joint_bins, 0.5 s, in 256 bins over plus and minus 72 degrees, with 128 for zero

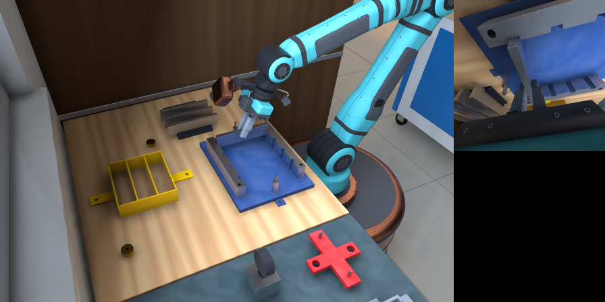R joints 21 -30 138 1 49 0, 404 -129 71, 38 -14 -91, 35 94 1, 12. Camera 1054 467 765, -53 -54 -66, -71 70 0

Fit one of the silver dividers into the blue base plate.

128 129 130 128 125 128 0
